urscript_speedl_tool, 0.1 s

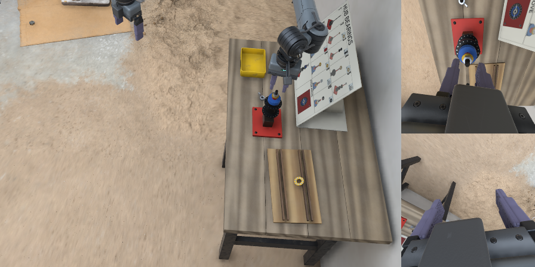R -197 1056 1097, 0 100 0, -72 0 70, 94. L 313 1113 907, 0 100 0, 96 0 -27, 31. Base. Camera 2153, 4 84 54, 100 -5 0

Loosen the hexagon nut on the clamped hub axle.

speedl(in_tool([0.000, 0.000, 0.000, 0.00, 0.00, 0.00]), a=5) # right
rq_move(0) # right
speedl(in_tool([-0.003, 0.003, -0.001, 0.01, -0.04, 0.41]), a=5) # left
rq_move(170) # left
set_base([0.000, 0.000, 0.00])
